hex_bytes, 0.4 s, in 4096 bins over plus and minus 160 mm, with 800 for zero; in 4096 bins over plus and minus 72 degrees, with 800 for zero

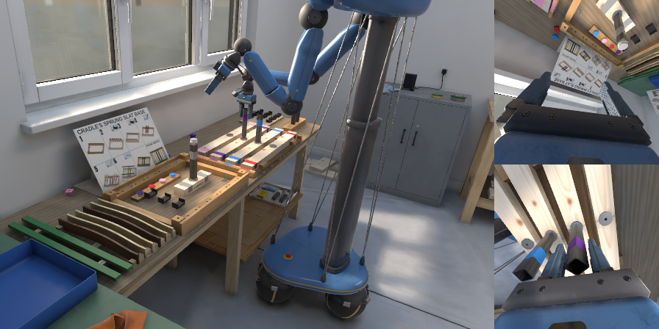R 35 615 1998, 0 100 0, -81 0 58, 44. L -132 389 1631, -58 82 3, -5 0 -100, 94. Base. Camera 790, 3 41 91, 100 -7 0

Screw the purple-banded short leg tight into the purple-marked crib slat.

7F68067FF7FF800288893800800800800800800000800800800
